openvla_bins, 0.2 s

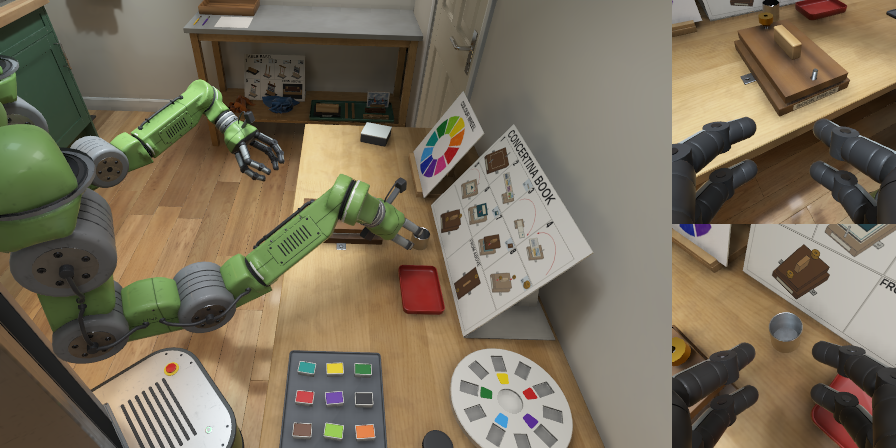R 151 11 932, 52 22 83, 66 52 -55, 42, tips 18 -29 147, 18 29 147, -18 29 146, -18 -29 146. L -177 -152 1101, 69 72 10, -51 58 -64, 42, tips 18 29 147, 18 -29 146, -18 -29 146, -18 29 147. Base. Camera 1539, 3 -73 -68

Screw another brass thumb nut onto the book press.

143 157 98 129 140 136 85 128 128 128 128 128 128 128 128 128 128 128 128 128 128 128 128 128 128 84 128 128 128 128 128 128 128 128 128 128 128 128 128 128 128
